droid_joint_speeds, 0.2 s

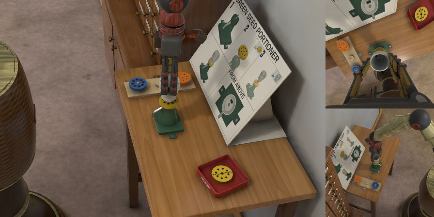R joints 4 39 -2 111 0 33 -168, 598 -40 167, -1 0 -100, -27 -96 0, 57. Torso joints 254. Camera 325 -1139 1122, 17 71 -68, 98 -20 3

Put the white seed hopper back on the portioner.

[0.00, 0.03, 0.01, -0.01, 0.00, -0.03, 0.00, 0.65, 0.000]
